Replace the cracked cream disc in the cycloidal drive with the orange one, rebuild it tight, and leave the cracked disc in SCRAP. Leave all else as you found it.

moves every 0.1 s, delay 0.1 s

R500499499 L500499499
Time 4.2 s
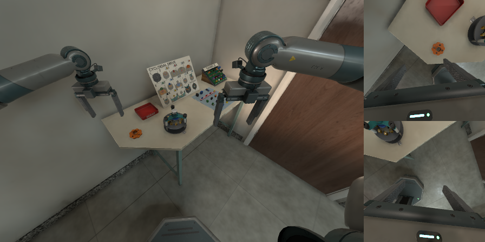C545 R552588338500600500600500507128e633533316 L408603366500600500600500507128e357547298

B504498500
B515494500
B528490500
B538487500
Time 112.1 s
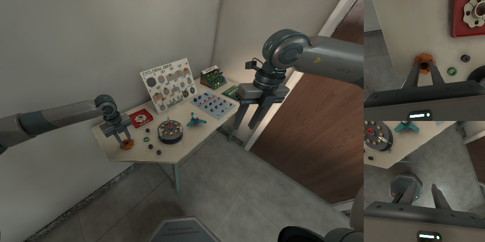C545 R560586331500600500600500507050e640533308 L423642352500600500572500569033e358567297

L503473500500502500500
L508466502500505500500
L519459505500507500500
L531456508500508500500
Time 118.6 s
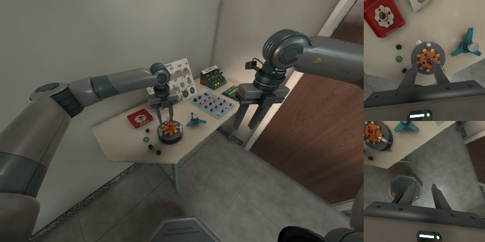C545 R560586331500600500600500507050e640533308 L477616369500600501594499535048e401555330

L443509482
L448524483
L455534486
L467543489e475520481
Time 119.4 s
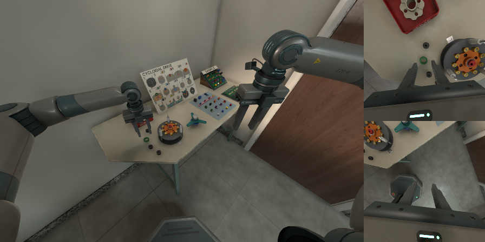C545 R560587331500600500600500507050e640534308 L449632361501600501594499535048e376565315

L499513499
L500505499500500500500
hold
hold
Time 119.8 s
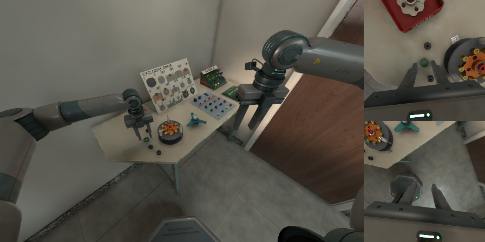C545 R560587331500600500600500507050e640534308 L448641360500600500594499535048e376568315

hold
L500506499
L500512499
L499514498
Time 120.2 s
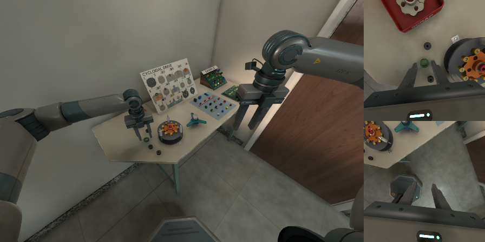C545 R560587331500600500600500507050e640534308 L448641360500600500594500535048e376569315

L499509499
L500504499
L500501499
hold
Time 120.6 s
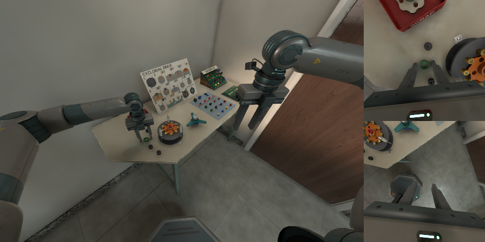C545 R560587331500600500600500507050e640534308 L448645360500600500594500535048e376571315

hold
L500499499500500500460
L500499499500500500460
L500499499500500500467
hold
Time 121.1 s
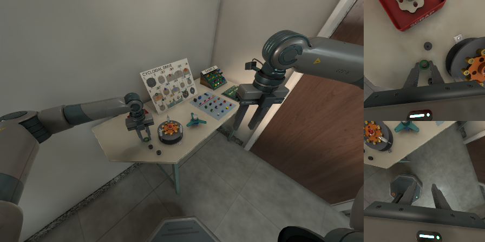C545 R560587331500600500600500507050e640534308 L448645360500600500594500535033e376571315

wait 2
L500496499
L500493499
L500487499
L500482499
L500473500500499500500
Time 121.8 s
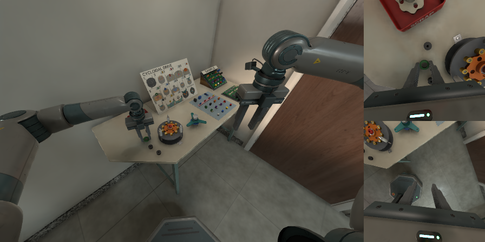C545 R560587331500600500600500507050e640534308 L448644360500600500594500535033e376570315

L503465501500497500500
L510455503500495500500
L519449505500494500500
L531451508500494500500e528473522
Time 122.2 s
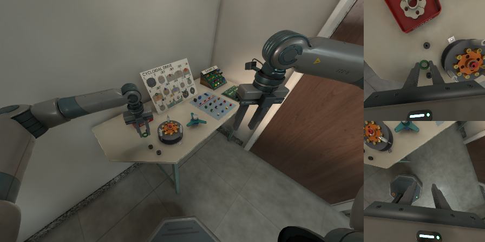C545 R560587331500600500600500507050e640534308 L449632361500600501592499538033e376565316

L542458511500494500500
L550472514500494501500
L555484516500493500500
L555498516500493500500
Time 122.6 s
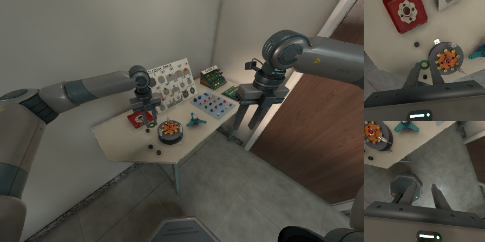C545 R560587331500600500600500507050e640534308 L463617365500600500589500545033e388556324

L551508514500493499500
L538517510501494499500
L525521507501495499500
L511520503e513509504
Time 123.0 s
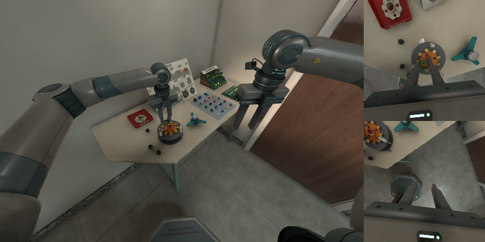C545 R560587331500600500600500507050e640534308 L481619370500600499585501552033e405557332

L504515500
L500508499
L499504499
hold
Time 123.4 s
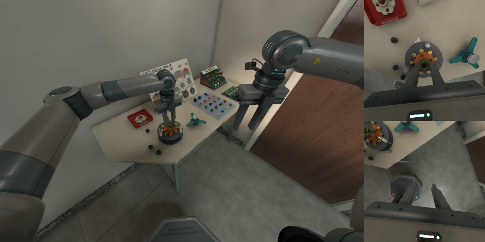C545 R560587331500600500600500507050e640534308 L484625371500600500584500555033e408560333

hold
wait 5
L499500499
L499501499
L499502499
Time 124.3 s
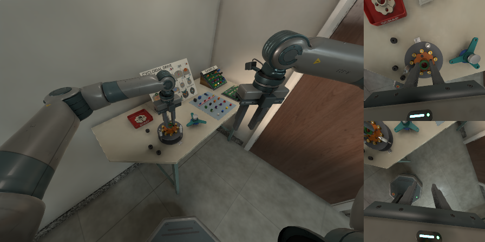C545 R560587331500600500600500507050e640534308 L484626371500600500584500555033e407560333

L499502499
L500502499
L500502499
L500502499
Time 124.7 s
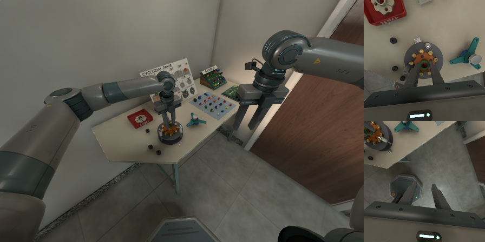C545 R560587331500600500600500507050e640534308 L484627371500600500584500555033e407561333

L499503499
L499503499
hold
hold
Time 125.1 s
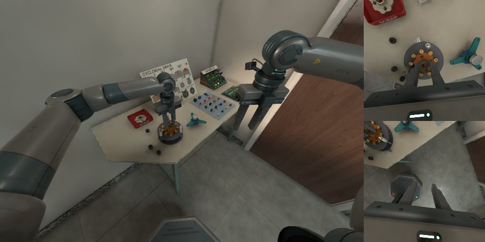C545 R560587331500600500600500507050e640534308 L484628371500600500584500555033e407562333

L499500499
hold
hold
L499500499500500500512
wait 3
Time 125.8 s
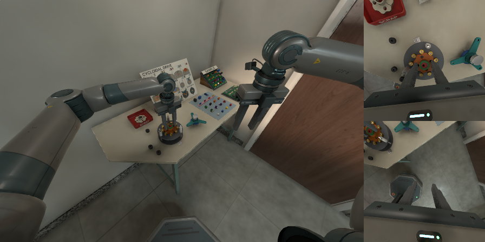C545 R560587331500600500600500507050e640534308 L484628371500600500584500555045e407562332

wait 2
L499496499
L499492499
L499486499
L500482499500500500506
L505477502
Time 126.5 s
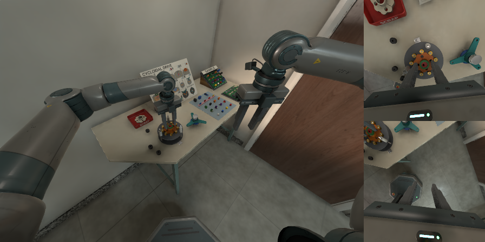C545 R560587331500600500600500507050e640534308 L484626371500600500584500555045e407561333

L512473506
L525473514
L537477520
L546485525
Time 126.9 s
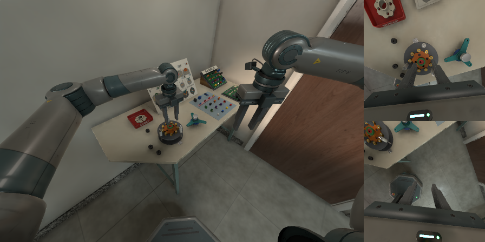C545 R560587331500600500600500507050e640534308 L488618374500600500584500555051e412556334

L550491527
L550499527e564494507
L549504527
L545509526502500500500
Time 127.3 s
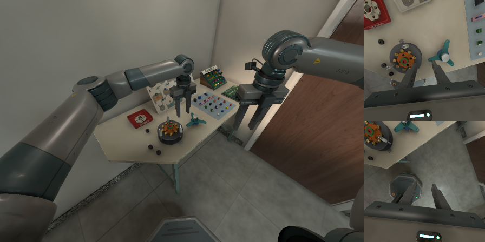C545 R560587331500600500600500507050e640534308 L505614383500600499584501554051e433553338

L540514523
L529518517
L519520511
L509516505
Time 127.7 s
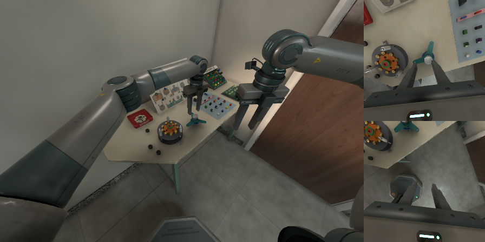C545 R559587331500600500600500507050e639533308 L519618391500600499584501554051e454554337

L503511502
L500505500
hold
hold
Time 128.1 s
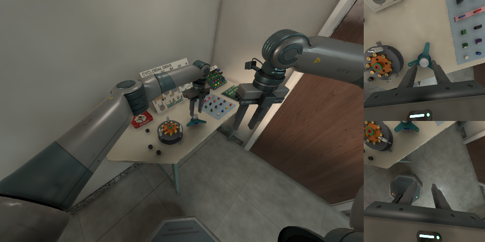C545 R559587331500600500600500507050e639533308 L522623393500600500584500555051e458557336

hold
L499508499
L499516499
L499518498
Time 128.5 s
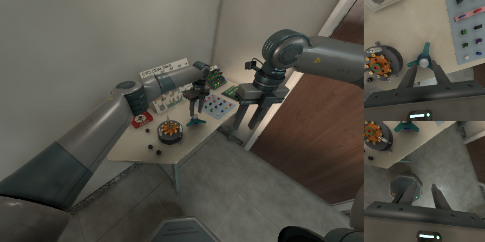C545 R559587331500600500600500507050e639533308 L522625393500600500584500555051e457557337

L499513498
L499506499
hold
hold
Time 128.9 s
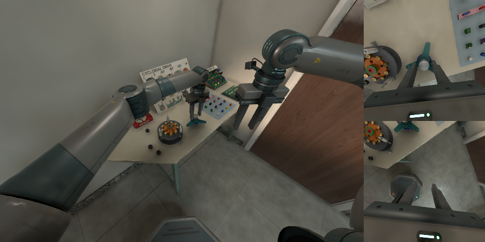C545 R559587331500600500600500507050e639533308 L522630393500600500584500555051e458560336

hold
L499499498500500500460
L499499498500500500460
L499499498500500500460
L499499499500500500490
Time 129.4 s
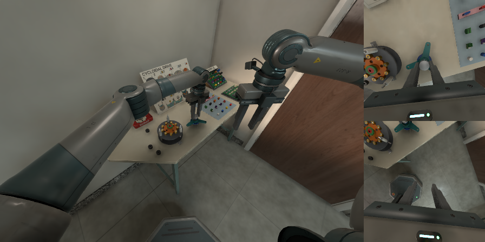C545 R559587331500600500600500507050e639533308 L522630393500600500584500555033e458561336

L499499499500500500490
L499499499500500500490
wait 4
L499496499
L499492499
L500486498
L499481498
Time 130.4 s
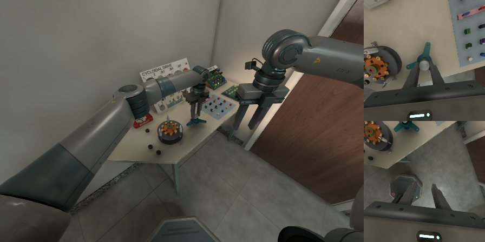C545 R559587331500600500600500507050e639533308 L522628393500600500584500555033e458560336

L494473496e496483502
L488467493
L477463486
L466462480
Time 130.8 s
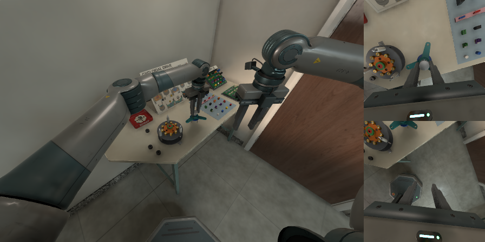C545 R559587331500600500600500507050e639533308 L520620392500600501584500554033e455555337

L457464475
L452467472
L450473470e441490496
L449478469e441492493
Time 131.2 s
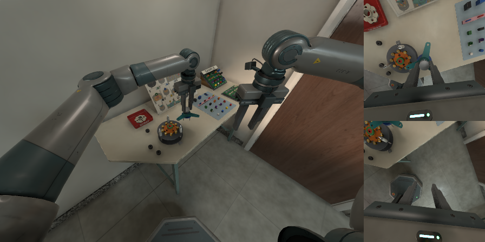C545 R559587331500600500600500507050e640534308 L506608383500600501584499554033e436550338

L449486469e444497491
L451494471e447502489
L461507477e459507490
L472516483
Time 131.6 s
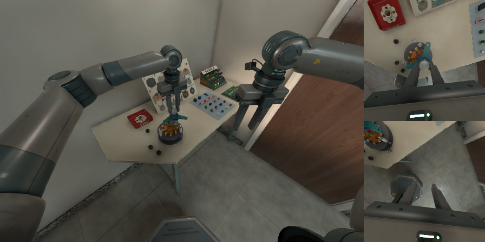C545 R560587331500600500600500507050e640534308 L488604374500600501584499554033e415548335

L485519490
L494515496
L498510498
L499506499
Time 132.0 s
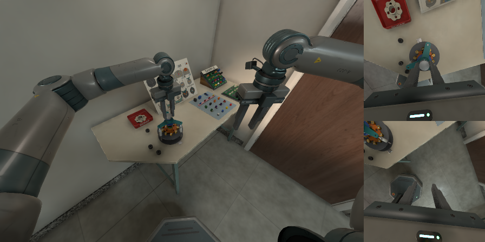C545 R560587331500600500600500506050e640533308 L483609371500600500584500555033e408551333

hold
hold
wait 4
L500499498
L500501498
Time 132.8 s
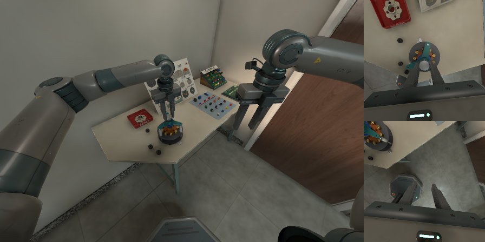C545 R560587331500600500600500507050e640533308 L483611371500600500584500555033e407552333

L500502498
L500503499
L499502499
L499502499
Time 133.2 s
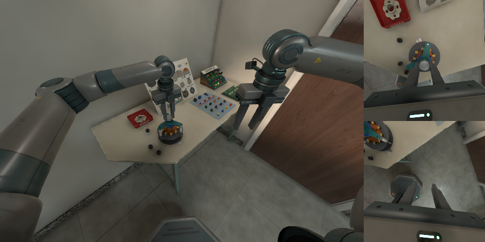C545 R560587331500600500600500507050e640533308 L484612370500600500584500555033e408553333

L499502499
L499504499
L499505499
L499505498
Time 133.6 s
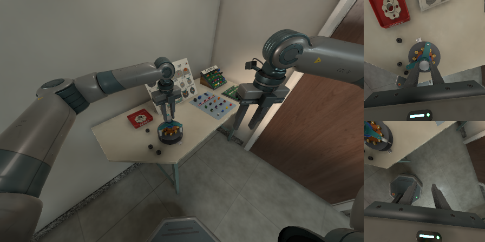C545 R560587331500600500600500507050e640533308 L483613371500600500584500555033e407553333

L499504498
hold
L500502499
L500501499
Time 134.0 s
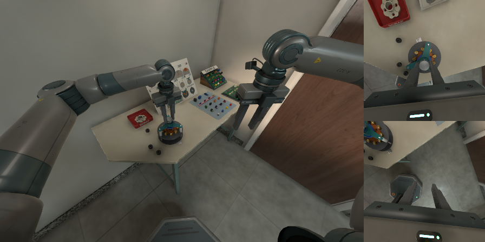C545 R560587331500600500600500507050e640533308 L483615370500600500584500555033e407555333

L500502499
L499502499
L499502499
L499502499
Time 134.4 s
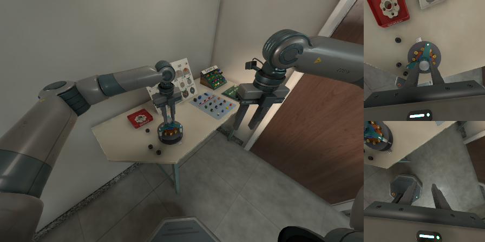C545 R560587331500600500600500507050e640533308 L483616370500600500584500555033e407555333

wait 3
L499503499
L499505499
L499507499
L499509499
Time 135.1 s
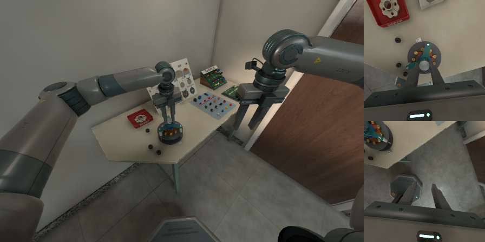C545 R560587331500600500600500507050e640534308 L483617371500600500584500555033e407556333

hold
L499508499
L499504499
L499500499
L499499499
